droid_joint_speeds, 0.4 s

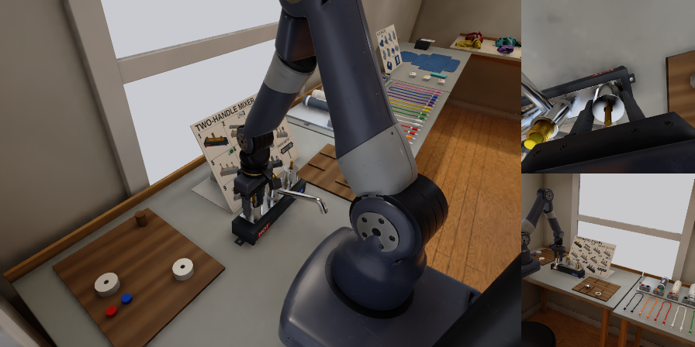R joints 13 41 111 0 27 -13, 397 -77 96, 0 0 -100, 0 100 0, 49. Torso joints 584. Base. Camera 56 388 655, 45 -65 -61, -81 -59 3

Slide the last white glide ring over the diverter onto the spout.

[0.00, -0.01, 0.00, 0.00, 0.01, 0.00, 0.43, 0.000, 0.000, 0.000, 0.000]
